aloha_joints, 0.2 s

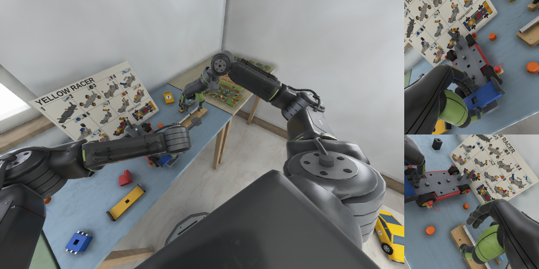R joints 58 59 -46 101 86 -71 -16, 502 -253 185, 2 1 -100, 64 77 2, 38, tips 15 20 124, 24 73 125, 6 74 125, -10 40 66, -21 39 60. L joints 81 -1 -97 103 49 -106 123, 398 -78 101, -1 -1 -100, -94 -35 1, 27, tips 15 -25 124, 24 -67 125, 6 -68 125, -10 -43 56, -22 -42 51. Torso joints 361. Base. Camera 87 -43 583, 53 -33 -78, -53 -85 0
[1.406, -0.025, -1.691, 1.792, 0.853, -1.848, 2.139, 0.29, 0.015, -0.025, 0.124, 0.024, -0.067, 0.125, 0.006, -0.068, 0.125, -0.010, -0.043, 0.056, -0.022, -0.042, 0.051, 1.009, 1.023, -0.808, 1.763, 1.506, -1.241, -0.285, 0.40, 0.015, 0.020, 0.124, 0.024, 0.073, 0.125, 0.006, 0.074, 0.125, -0.010, 0.040, 0.066, -0.021, 0.039, 0.060, 0.361, 0.000, 0.000, 0.000]

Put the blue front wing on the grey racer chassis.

[1.395, -0.037, -1.704, 1.773, 0.847, -1.847, 2.135, 0.13, 0.017, -0.039, 0.121, 0.023, -0.061, 0.123, 0.006, -0.062, 0.123, -0.011, -0.043, 0.056, -0.021, -0.041, 0.051, 1.009, 1.022, -0.808, 1.763, 1.506, -1.241, -0.284, 0.40, 0.015, 0.020, 0.124, 0.024, 0.073, 0.125, 0.006, 0.074, 0.125, -0.010, 0.040, 0.066, -0.021, 0.039, 0.060, 0.361, 0.000, 0.000, 0.000]
